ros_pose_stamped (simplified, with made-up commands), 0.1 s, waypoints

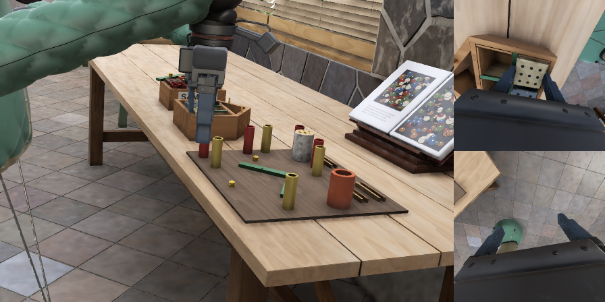R 639 -540 1076, 0 0 -100, 0 -100 0, 110. L 599 393 873, 0 1 -100, -94 -34 0, 56. Camera 662 -1408 1310, 2 95 -30, 100 1 9
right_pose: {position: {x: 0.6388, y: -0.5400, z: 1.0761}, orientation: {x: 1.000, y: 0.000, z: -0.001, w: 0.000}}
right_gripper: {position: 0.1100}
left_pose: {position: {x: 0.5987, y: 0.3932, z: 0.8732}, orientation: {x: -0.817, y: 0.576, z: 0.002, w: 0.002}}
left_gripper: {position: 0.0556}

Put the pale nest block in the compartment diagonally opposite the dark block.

right_pose: {position: {x: 0.6385, y: -0.5397, z: 1.0764}, orientation: {x: 1.000, y: 0.000, z: 0.000, w: 0.001}}
left_pose: {position: {x: 0.5987, y: 0.3924, z: 0.8721}, orientation: {x: -0.821, y: 0.571, z: 0.000, w: 0.000}}
left_gripper: {position: 0.0656}
